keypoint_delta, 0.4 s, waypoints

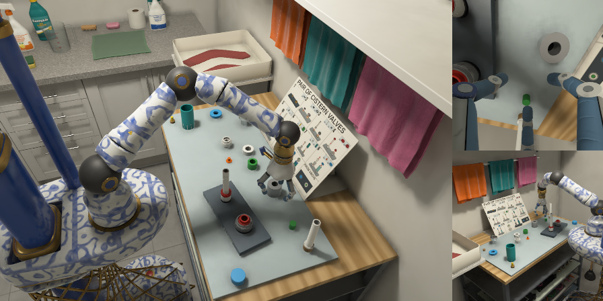R 176 858 692, 0 100 -1, 99 0 11, 67, tips 0 -41 147, 36 21 146, -36 21 146. Base. Camera 1815, 0 70 72, 100 0 0

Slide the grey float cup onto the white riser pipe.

R505520572506501501497500502t500501500i499499500m500500500 B500500500
